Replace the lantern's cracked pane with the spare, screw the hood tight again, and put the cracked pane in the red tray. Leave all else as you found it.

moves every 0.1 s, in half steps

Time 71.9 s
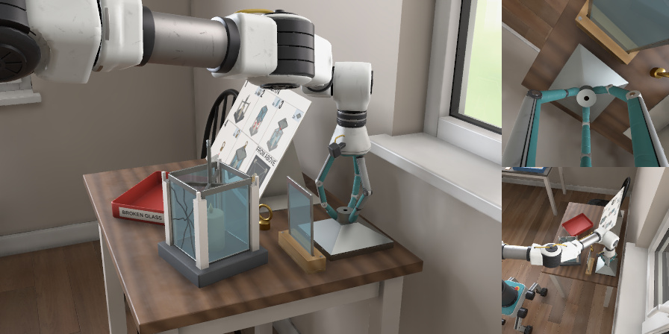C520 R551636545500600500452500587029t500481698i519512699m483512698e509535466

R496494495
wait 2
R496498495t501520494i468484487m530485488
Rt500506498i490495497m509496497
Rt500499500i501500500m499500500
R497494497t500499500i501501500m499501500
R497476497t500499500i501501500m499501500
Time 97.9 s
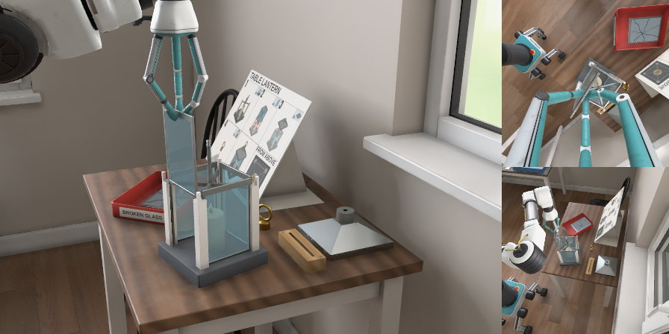C520 R467572516500600500581500559000t500491698i504503699m496503698e517491439

R499504498
R499506498
R497508497
R497506497
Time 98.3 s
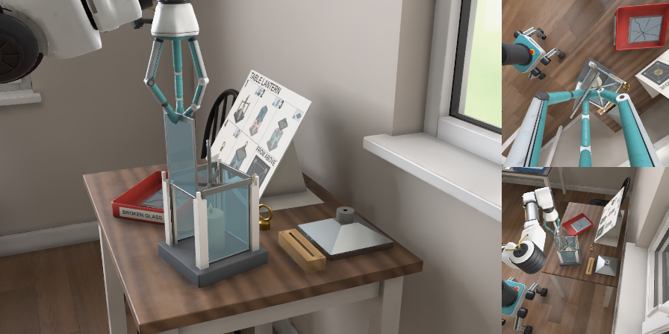C520 R467573516500600500581500559000t500491698i504503699m496503698e517491439

hold
hold
hold
R499510498
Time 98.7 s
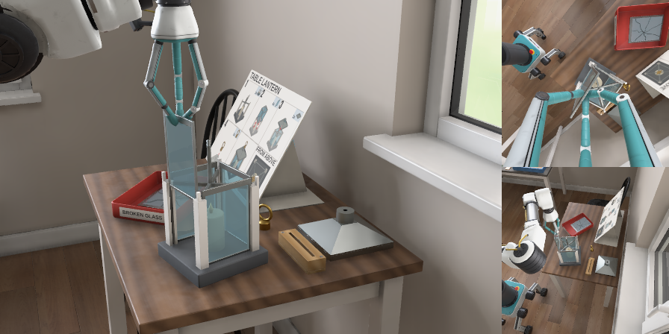C520 R467574516500600500581500559000t500491698i504503699m496503698e518491439

R499524498
R499536498
R499540498
R499542498
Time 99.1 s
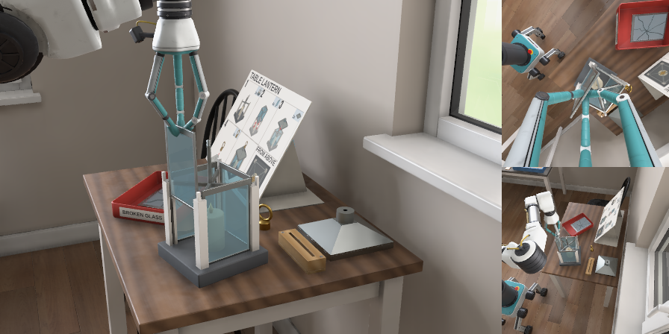C520 R468580516500600500581500559000t500491698i504503699m496503698e518492440

R499546498
R499550498
R499554496
R497554497
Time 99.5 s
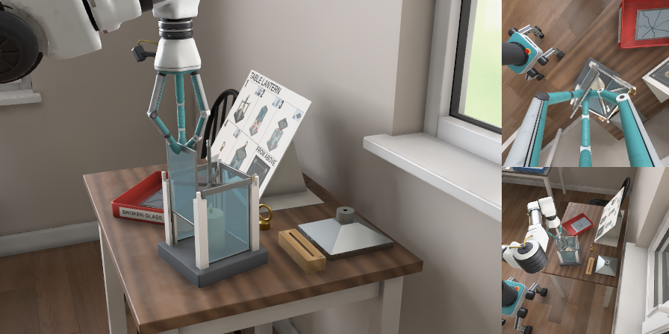C520 R468589516500600500581500559000t500491698i504503699m496503698e518494442

R497554497
R497554497
R499556496
R499554498
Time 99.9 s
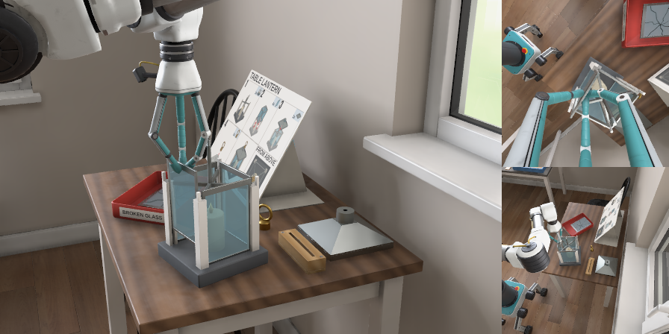C520 R468599516500600500581500559000t500491698i504503699m496503698e518496444

R499552498
R497542499
R497530497
R497518497
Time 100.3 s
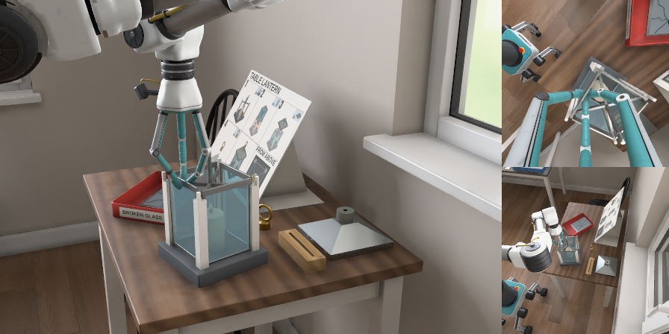C520 R468606516500600500581500559000t500491698i504503699m496503698e518499446

hold
R499502498
hold
hold
hold
